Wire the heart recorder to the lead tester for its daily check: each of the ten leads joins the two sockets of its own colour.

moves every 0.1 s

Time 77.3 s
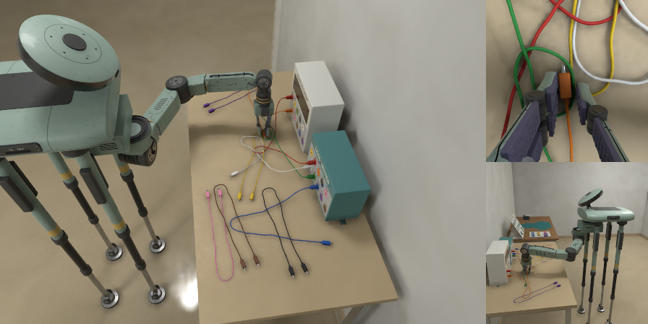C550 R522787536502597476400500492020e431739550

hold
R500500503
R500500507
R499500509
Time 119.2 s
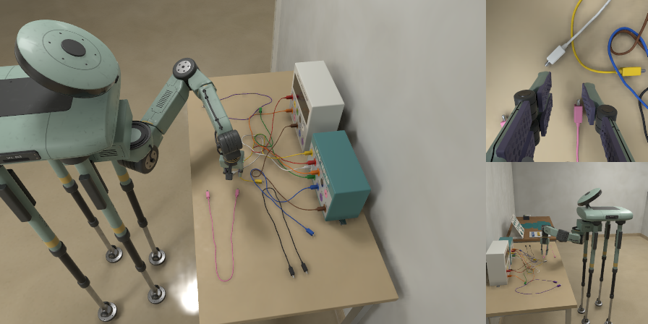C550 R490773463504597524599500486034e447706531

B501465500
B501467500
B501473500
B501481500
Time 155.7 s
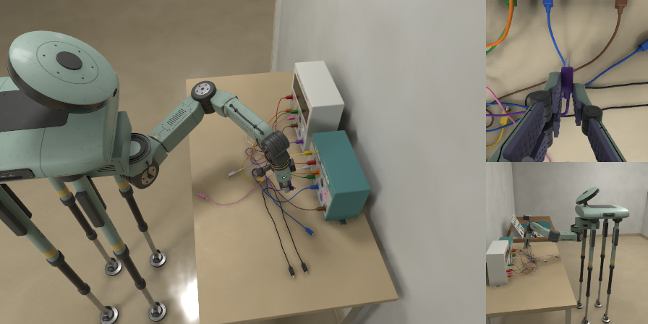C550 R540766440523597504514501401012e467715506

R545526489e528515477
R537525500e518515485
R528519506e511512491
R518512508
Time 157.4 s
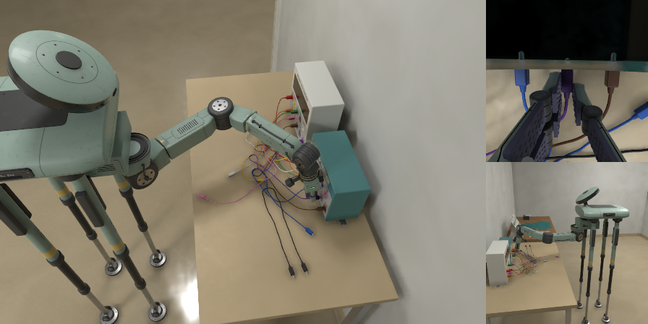C550 R564777440523597503514500401012e480723495

R514500502
R514501502
R511501501
hold
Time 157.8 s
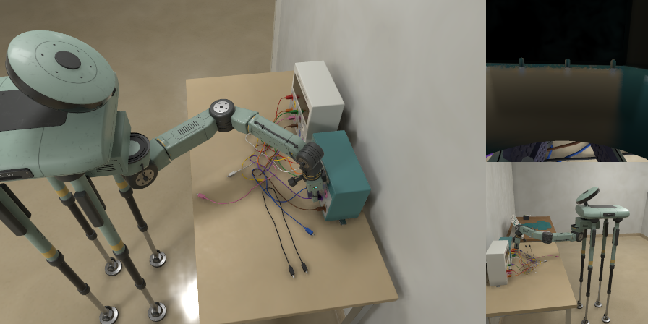C550 R565777440521598504514500401012e481724493

hold
R504500500
R499500500e495496506
R498500500
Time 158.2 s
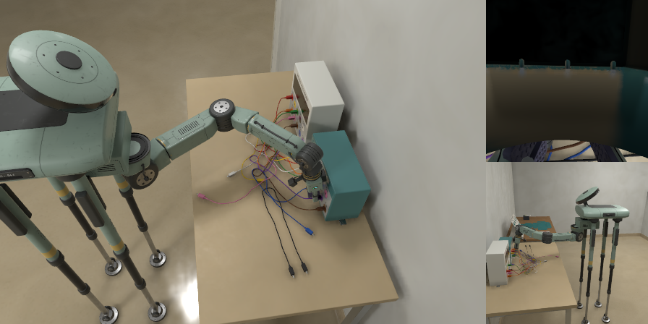C550 R566777440523597504514500401012e481723494

R498500499
hold
hold
R498500500500500501510
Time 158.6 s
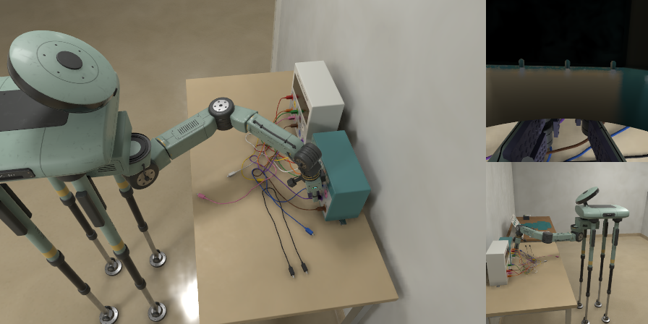C550 R566777440524597504514500401012e480723494

R498500500500500501509
hold
hold
R499495499500501500513
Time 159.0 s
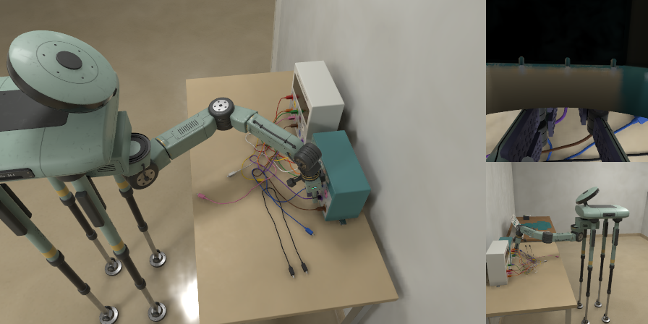C550 R565777440524597504514500401021e480723494

R497488497500503500500
R490482494500509500500
R479481489500520500500
R469483485500530500500e485495517
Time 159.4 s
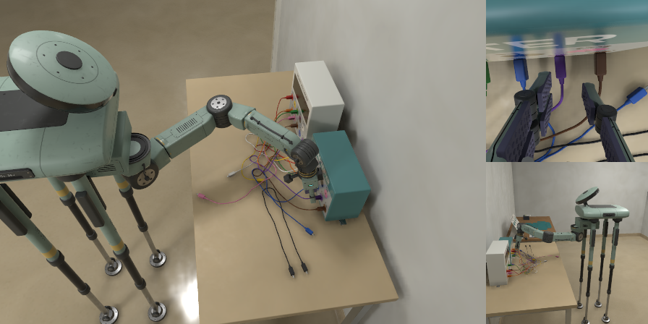C550 R561771437524597500499500400034e478721496

R462486485500537500500e482497520
R460489487500540500500e481503521
R458492489499543501500e483511520
R459494490499544501500e485512517
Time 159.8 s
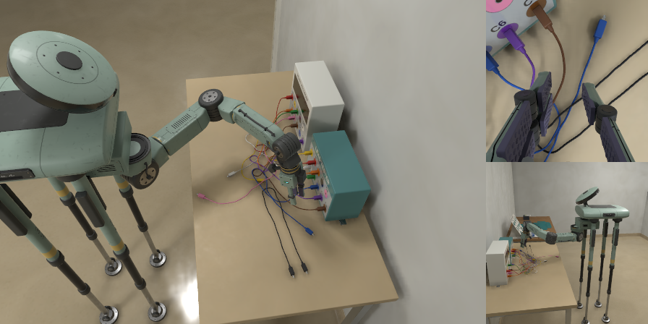C550 R544766432521597487445501416034e470722505

R460496491500543501500e488511513
R459498492500544501500e490513511
R460499492500544501500e493514508
R460500493500544501500e495514506
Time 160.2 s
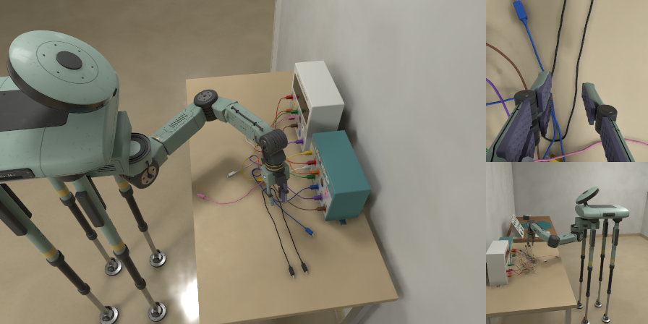C550 R527764428509597477406501466034e466727510

R461501493500544501500e498513503
R461501494500544501500
R461503494500544501500
R461504494500545501500e505512496
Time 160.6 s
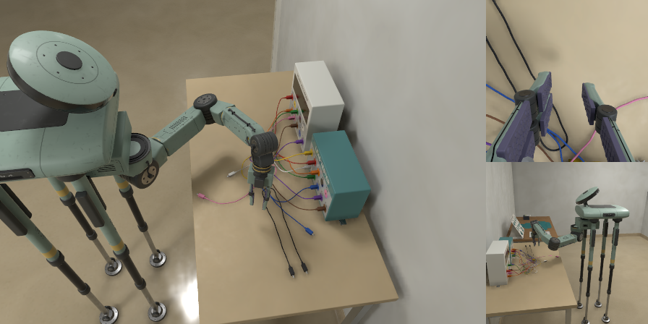C550 R510765426494597477404501529034e465733511

R461504494500545501500e502495498
R462504495500544501500e501485498
R463504495500544500500e501483498
R463506495500545500500e502480496
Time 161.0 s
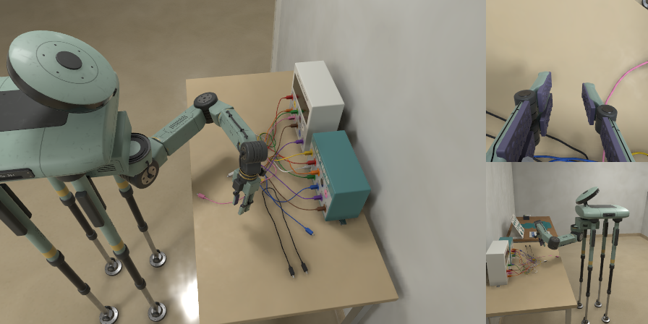C550 R493767423481597486442501582034e466729510

R464506496500544501500e504481494
R464506497500544501500e504480493
R464508498500545501500e506487493
R469508499500541500500e505485492
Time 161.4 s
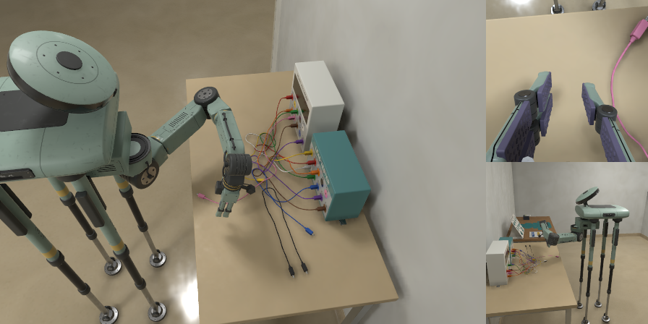C550 R478770422476597501504500600034e467721508

R474508501500537500500e505489493
R481508502500528500500
R489507503500519501500
R495506503500511501500
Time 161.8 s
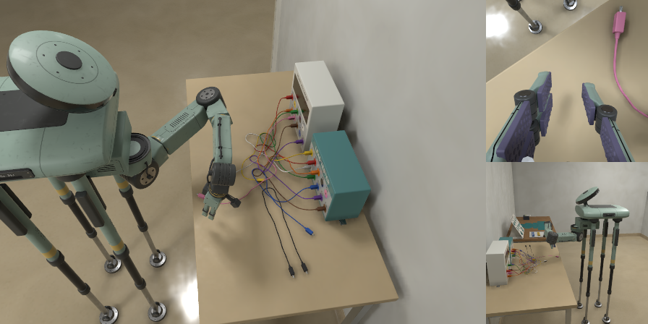C550 R470773423479597511546500589034e470720505

hold
hold
hold
B500502500
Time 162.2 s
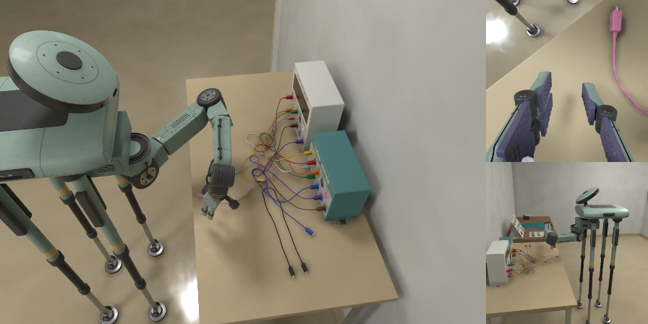C550 R469774423479597512549500587034e470721505

B499509500
B497518500
B495527500
B493533500
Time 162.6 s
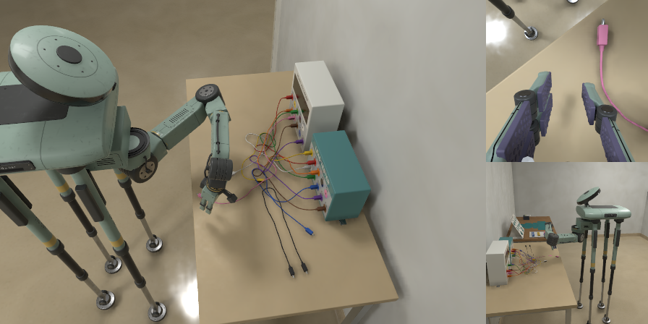C550 R467774431479597512549500587034e468721512

B493536500
B493536500
B494532500
B495525500
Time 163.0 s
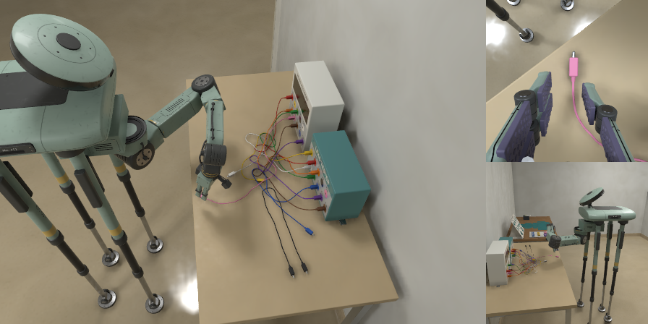C550 R462774446479597512548500587034e463721526

B497516500
hold
hold
hold
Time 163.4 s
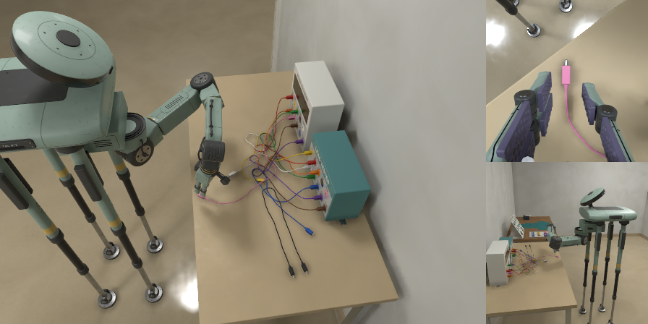C550 R461774448479597512549500587034e462721530

R500508499 B500501500
R500517500
R500521499
R500520498500501500494
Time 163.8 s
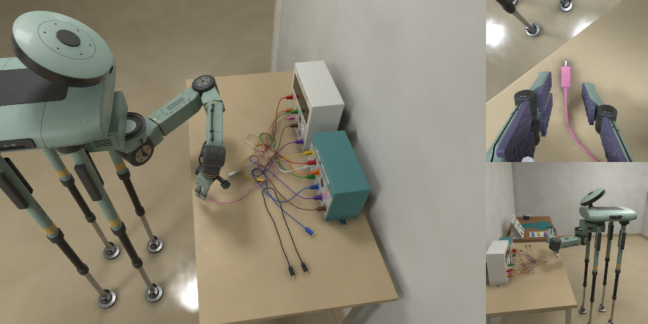C550 R461780448478597512549500587034e463724530

R499518499e502506498
R499516500500500500490
R500511500
R500507500
